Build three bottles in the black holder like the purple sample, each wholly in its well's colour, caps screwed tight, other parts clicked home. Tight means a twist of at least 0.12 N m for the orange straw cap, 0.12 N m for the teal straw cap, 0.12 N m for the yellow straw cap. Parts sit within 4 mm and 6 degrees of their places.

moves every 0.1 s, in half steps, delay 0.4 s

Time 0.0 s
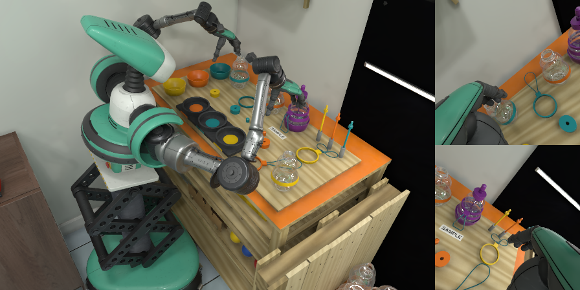C542 R561682497500600500586500552096t515488623i521606624m504606625r487607622l472604602e521683418 L515685592500600500415500447096t515512623i521394624m504394625r487393622l472396602e428671622

hold
R497492499 L499492498e506504501
R496478498e500492504 L496478498e512508497
R496460498502500499500e503482512 L496460498502500499500e519504493
R496448498e503470512 L497446499e519492488
R497446499e499460510 L499444498e515482486
R499454498e497460507 L497454499500500500500e509480487
R500458500e496462505 L500460500e504478488
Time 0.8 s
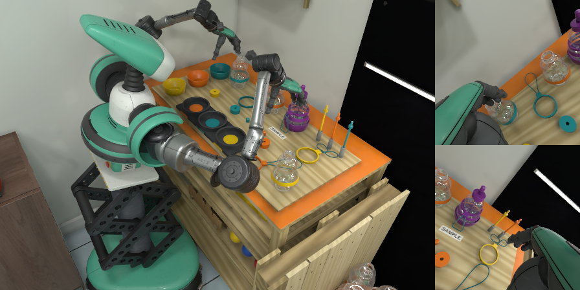C542 R561679496500600500586500552096t515488623i521606624m504606625r487607622l472604602e522682418 L514682592500600500415500447096t515512623i521394624m504394625r487393622l472396602e429672622

R503456501e495458503 L501458502e506474487
R501462502e495460503 L502462499e506478487
R501460502e496460505 L501460502498500501500e509480485
R501462502e495460503 L503462501e509482485
